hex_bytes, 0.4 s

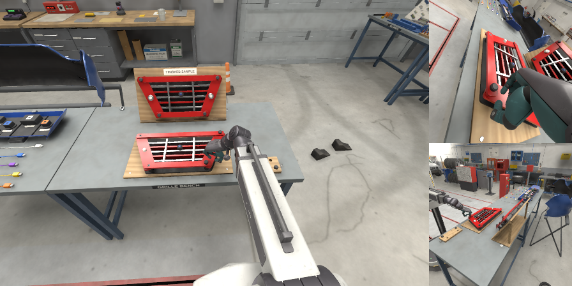R -4 728 572, 1 100 0, -89 0 45, 4, tips 18 32 105, 18 64 105, 6 36 87, -9 32 78, -18 32 70. Base. Head -3 47. Camera 802, 0 73 68, 100 0 0

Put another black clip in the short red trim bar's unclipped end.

5B334E8FD804816803DA97F27D77EF7FB82A7FA800800800800800800800800800800800800800800
